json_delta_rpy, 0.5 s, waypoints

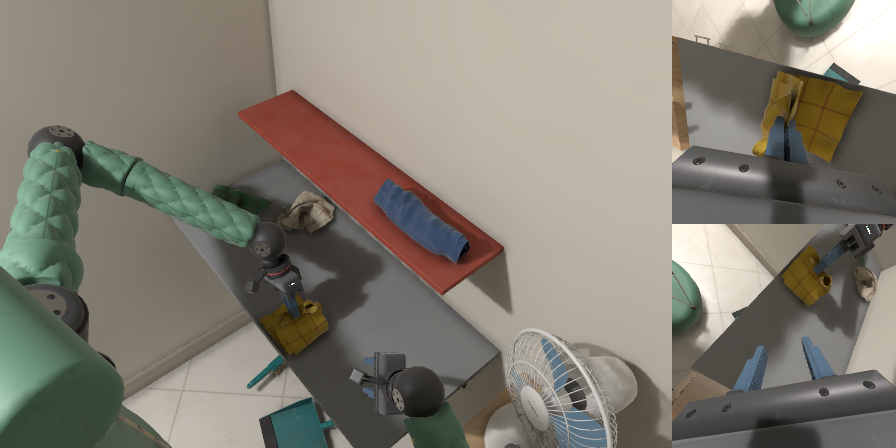R 563 58 158, 2 65 -76, 48 66 58, 49. L 542 334 76, 2 -42 -91, -6 90 -43, 3. Base. Camera 208 -330 1164, 39 57 -72, 82 -57 0

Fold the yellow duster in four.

{"right": {"position": {"x": -0.1, "y": 0.2, "z": 0.0}}, "left": {"position": {"x": -3.5, "y": 33.5, "z": -30.5}, "rotation": {"roll": -9.5, "pitch": -0.6, "yaw": 0.1}, "grip": 0.00}}
